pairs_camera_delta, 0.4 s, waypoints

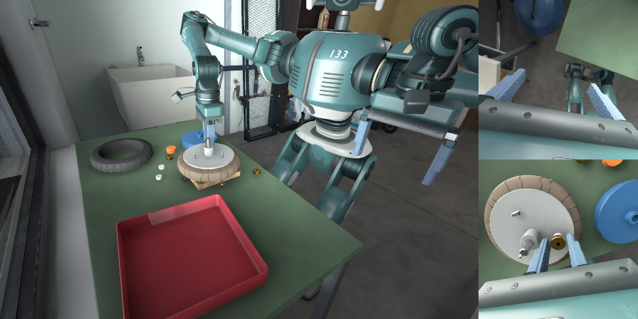R -93 -62 725, -3 85 52, -38 -49 78, 30. L 277 5 429, -1 86 52, -64 -41 65, 110. Base. Camera 412, 3 -86 -52

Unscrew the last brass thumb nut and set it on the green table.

R: position x=+0 y=+0 z=+0 rotation rx=-1.7 ry=+44.2 rz=+27.0 | L: position x=+0 y=+0 z=+0 | base forward=+0 left=+0 turn_left=+0.0
